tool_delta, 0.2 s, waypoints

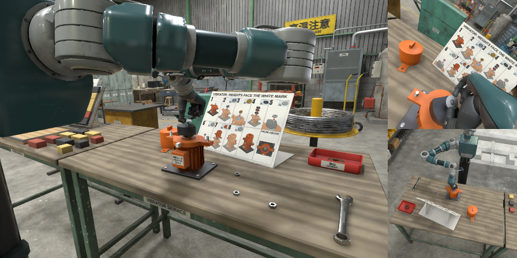R -28 159 773, -12 99 8, 54 0 84, 14, tips 17 26 106, 17 66 108, 6 45 64, -10 42 57, -21 41 52. Base. Camera 1190, -1 23 97, 100 4 0

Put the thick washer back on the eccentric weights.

R501500500500500500497t499501499i500496499m500500500r500500500l500500500 B500500500
